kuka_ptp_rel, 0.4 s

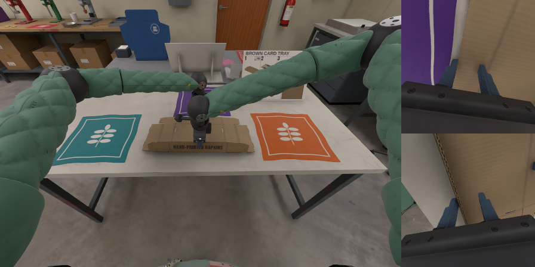R joints 103 27 -116 124 -104 69 11, 612 3 68, 20 0 -98, 98 -2 20, 41. L joints 88 23 -103 85 -87 78 -30, 836 10 15, -8 0 -100, -100 1 8, 41. Torso joints 645. Base. Head 0 45. Camera 147 0 585, 70 0 -71, 0 -100 0

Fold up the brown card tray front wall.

R: PTP_REL {A1 -0.60, A2 0.11, A3 0.47, A4 -2.55, A5 3.53, A6 -0.41, A7 -3.72}
R: GRIP(39.9)
L: GRIP(39.6)
